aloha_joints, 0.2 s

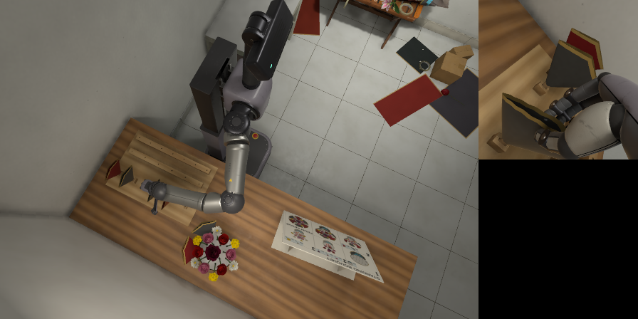R joints 93 62 -75 106 85 -37 17, -186 -523 159, 0 -3 -100, -100 0 0, 10, tips 13 25 104, 18 47 106, 4 48 105, -11 48 102. Torso joints 834. Base. Camera 231 -488 1427, -9 21 -97, 90 44 1
[1.617, 1.077, -1.305, 1.858, 1.492, -0.637, 0.296, 0.12, 0.013, 0.025, 0.104, 0.018, 0.047, 0.106, 0.004, 0.048, 0.105, -0.011, 0.048, 0.102, 0.834, 0.000, 0.000, 0.000]

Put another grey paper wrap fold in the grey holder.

[1.617, 1.076, -1.309, 1.860, 1.492, -0.641, 0.295, 0.00, 0.013, 0.028, 0.104, 0.018, 0.043, 0.106, 0.004, 0.043, 0.105, -0.011, 0.043, 0.102, 0.834, 0.000, 0.000, 0.000]
